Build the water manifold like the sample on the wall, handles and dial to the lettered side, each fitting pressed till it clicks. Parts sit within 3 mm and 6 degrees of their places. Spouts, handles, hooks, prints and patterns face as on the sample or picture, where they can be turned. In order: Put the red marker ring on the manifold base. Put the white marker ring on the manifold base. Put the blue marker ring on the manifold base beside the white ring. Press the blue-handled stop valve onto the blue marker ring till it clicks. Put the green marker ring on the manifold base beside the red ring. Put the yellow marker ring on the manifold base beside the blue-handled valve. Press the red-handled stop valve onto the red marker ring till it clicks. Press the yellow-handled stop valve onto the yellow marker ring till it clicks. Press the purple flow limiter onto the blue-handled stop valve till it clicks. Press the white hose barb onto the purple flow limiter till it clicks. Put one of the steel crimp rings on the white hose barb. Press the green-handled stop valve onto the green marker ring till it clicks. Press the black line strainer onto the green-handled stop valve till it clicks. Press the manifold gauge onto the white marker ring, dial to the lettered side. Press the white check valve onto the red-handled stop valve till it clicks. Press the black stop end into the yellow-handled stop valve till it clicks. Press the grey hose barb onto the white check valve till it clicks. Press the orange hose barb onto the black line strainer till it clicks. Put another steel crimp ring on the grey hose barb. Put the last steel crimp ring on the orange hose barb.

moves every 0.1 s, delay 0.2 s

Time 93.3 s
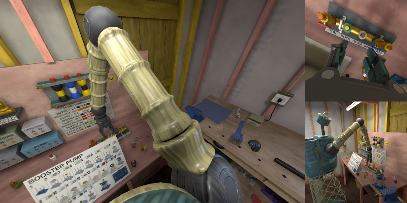C536 R413664377499600500564500577056e462501349 E451535

R563512496500490499500
R563514494500490499500
R560515490500490499500
R559516486500489499500
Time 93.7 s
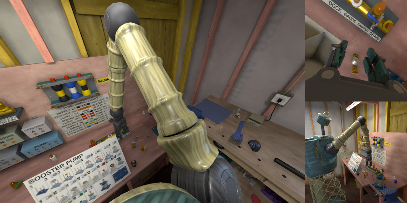C536 R441669377499600500551500586056e474498356 E451535

R554516482500490499500
R545516478500490499500
R530513478500492499500
R515509482500495500500
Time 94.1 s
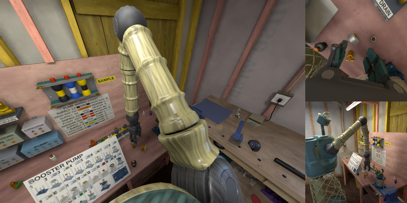C536 R467677371499600500537500593056e479500360 E451535

R505505489500497500500
R502502495
R500500499
hold
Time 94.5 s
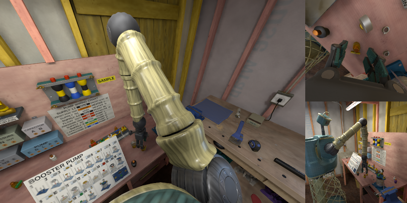C536 R476681364499600500528500596056e473504360 E451535

hold
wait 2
R499500500
hold
hold
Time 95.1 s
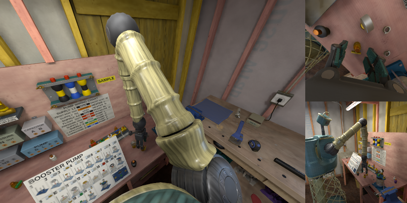C536 R476681363499600500528500596056e472504359 E451535

R500500500
hold
R500500500500499500500
R502503501500494500500
R504508503500490500500
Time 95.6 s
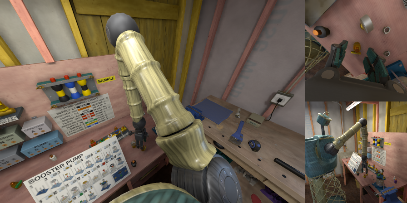C536 R476682364499600500528500596056e472504360 E451535

R503514502500492500500
R501517500
R500514500
R500509500
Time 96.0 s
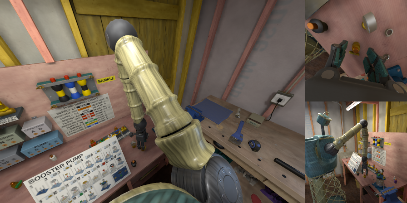C536 R477686364500600500517500599056e470508361 E451535

R500504499
hold
R500500500
hold
